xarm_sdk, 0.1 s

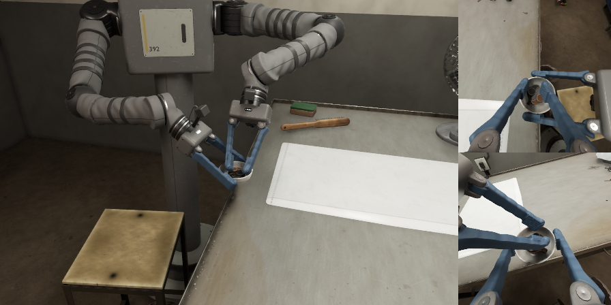R 662 197 945, 39 75 -53, 89 -46 0, 83. L 672 197 970, 58 -27 -77, -42 -91 0, 27. Camera 1461 124 1442, -88 6 -48, 7 100 0
right.set_servo_cartesian([662.4, 196.6, 945.5, 179.9, -57.8, 63.0])
right.set_gripper_position(568)
left.set_servo_cartesian([672.0, 197.3, 969.7, -179.7, -39.9, -24.9])
left.set_gripper_position(185)

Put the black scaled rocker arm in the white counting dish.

right.set_servo_cartesian([662.3, 196.5, 946.0, 179.8, -57.8, 63.0])
right.set_gripper_position(513)
left.set_servo_cartesian([672.0, 197.3, 979.7, -179.7, -39.9, -24.9])
